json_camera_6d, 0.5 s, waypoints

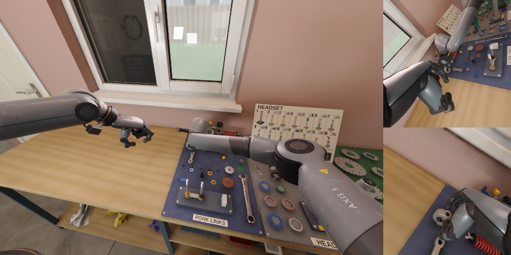R -2 93 764, -18 80 57, 15 -55 82, 16, tips 17 24 108, 26 68 109, 6 44 75, -13 40 67. L -200 61 493, 1 81 58, -79 37 -50, 13, tips 17 -25 108, 26 -67 109, 6 -44 75, -13 -40 67. Base. Camera 568, 0 -81 -58
{"right": {"position": [-0.002, 0.093, 0.764], "rotation": [-0.973, -0.231, 0.025, 0.151, -0.549, 0.822], "gripper": 0.016, "thumb": [0.017, 0.024, 0.108], "index": [0.026, 0.068, 0.109], "middle": [0.006, 0.044, 0.075], "ring": [-0.013, 0.040, 0.067]}, "left": {"position": [-0.200, 0.061, 0.493], "rotation": [0.619, 0.451, -0.643, -0.786, 0.366, -0.499], "gripper": 0.013, "thumb": [0.017, -0.025, 0.108], "index": [0.026, -0.067, 0.109], "middle": [0.006, -0.044, 0.075], "ring": [-0.013, -0.040, 0.067]}, "base": [0.000, 0.000, 0.000]}

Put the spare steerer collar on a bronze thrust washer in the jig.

{"right": {"position": [-0.002, 0.095, 0.766], "rotation": [-0.972, -0.232, 0.026, 0.154, -0.553, 0.819], "gripper": 0.009, "thumb": [0.017, 0.029, 0.108], "index": [0.025, 0.062, 0.108], "middle": [0.006, 0.043, 0.074], "ring": [-0.013, 0.040, 0.067]}, "left": {"position": [-0.200, 0.061, 0.493], "rotation": [0.620, 0.449, -0.644, -0.785, 0.366, -0.500], "gripper": 0.014, "thumb": [0.018, -0.025, 0.107], "index": [0.026, -0.067, 0.109], "middle": [0.006, -0.044, 0.075], "ring": [-0.013, -0.040, 0.066]}, "base": [0.000, 0.000, 0.000]}
